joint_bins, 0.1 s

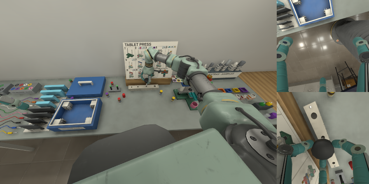R joints 77 30 -86 54 -127 97 61, 630 -281 118, 0 0 -100, -41 91 0, 48, tips 0 -32 146, 28 16 146, -28 16 146. L joints 131 67 -95 122 -111 139 -83, 329 330 451, 0 0 -100, 0 -100 0, 142, tips 0 82 147, 71 -41 147, -71 -41 147. Torso joints 471. Base. Camera 99 -23 681, 59 -20 -78, -31 -95 0

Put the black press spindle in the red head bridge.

139 137 123 140 132 135 99 59 128 128 128 128 128 128 128 128 128 128 128 128 128 128 128 128 255 128 128 128 128 128 128 128 128 128 128 128 128 128
